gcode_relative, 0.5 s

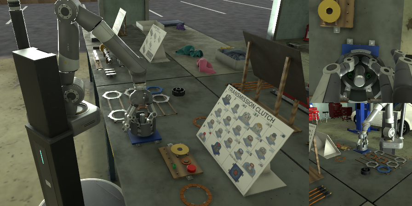R 214 -340 921, -19 -28 -94, -83 55 0, 7, tips 0 -17 175, 30 95 177, 0 13 178, -30 95 177. Base. Camera -611 -1086 1601, 69 57 -45, 64 -77 0

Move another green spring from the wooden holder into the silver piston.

G91 G1 X0.0 Y0.0 Z0.0 A0.0 B0.0 C0.0 S15.1
M100 (thumb) 0.0 -11.1 3.0
M100 (middle) 0.0 15.2 4.4
